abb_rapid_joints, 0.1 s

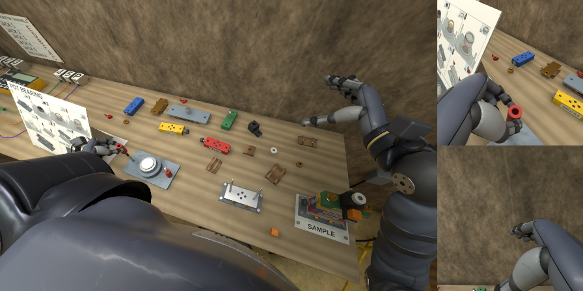R joints 25 22 -18 141 28 -70 63, 478 -51 413, 36 77 -53, 89 -11 43, 96, tips 15 -12 123, 21 106 124, 4 106 125, -13 107 122, -28 104 102. L joints -46 6 58 125 54 -44 41, 242 534 137, 64 -23 -74, -34 -94 0, 10, tips 15 -28 125, 16 -61 126, 6 -45 62, -10 -43 56, -22 -42 51. Torso joints 799. Base. Camera 112 31 677, 48 24 -84, 44 -90 0
T_ROB_R: MoveAbsJ [24.5,22.5,-18.1,141.2,28.3,-69.7,62.7], vmax, fine, tool0;
T_ROB_R: g_MoveTo 96.0;
T_ROB_R: Set_thumb [14.9,-12.0,123.1];
T_ROB_R: Set_index [21.1,105.6,124.2];
T_ROB_R: Set_middle [3.9,106.3,125.3];
T_ROB_R: Set_ring [-12.6,106.7,121.6];
T_ROB_R: Set_little [-28.2,104.4,102.2];
T_ROB_L: MoveAbsJ [-46.1,6.0,57.7,124.8,53.7,-44.4,40.7], vmax, fine, tool0;
T_ROB_L: g_MoveTo 9.8;
T_ROB_L: Set_thumb [15.4,-28.0,124.6];
T_ROB_L: Set_index [16.4,-60.8,125.9];
T_ROB_L: Set_middle [6.3,-44.8,62.4];
T_ROB_L: Set_ring [-10.2,-42.6,55.7];
T_ROB_L: Set_little [-22.1,-41.8,50.5];
Set_torso [799.4];
Set_base [0.0,0.0,0.0];

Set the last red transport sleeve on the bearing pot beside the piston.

T_ROB_R: MoveAbsJ [24.5,22.5,-18.0,141.2,28.4,-69.7,62.7], vmax, fine, tool0;
T_ROB_L: MoveAbsJ [-46.0,5.9,57.4,124.3,53.9,-44.0,40.3], vmax, fine, tool0;
T_ROB_L: g_MoveTo 0.0;
T_ROB_L: Set_thumb [17.6,-43.7,120.5];
T_ROB_L: Set_index [18.3,-45.8,120.9];
T_ROB_L: Set_middle [6.3,-44.8,62.3];
T_ROB_L: Set_ring [-10.6,-42.0,56.2];
T_ROB_L: Set_little [-21.7,-41.8,50.5];
